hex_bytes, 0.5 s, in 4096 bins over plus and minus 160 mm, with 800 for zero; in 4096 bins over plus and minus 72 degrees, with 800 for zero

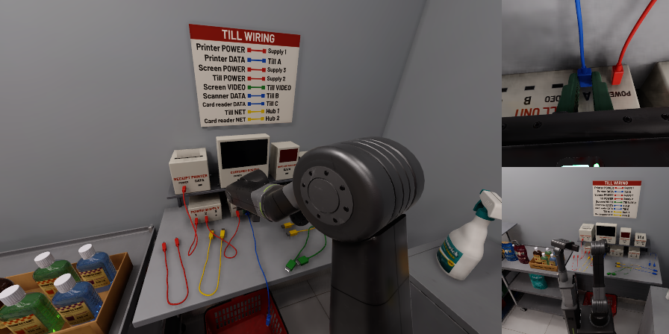R -16 465 582, -14 87 47, -96 0 -27, 16. Base. Head 60 24. Camera 1426, 0 41 91, 100 0 0

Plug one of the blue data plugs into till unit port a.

800800800800800800FFF800800800800800
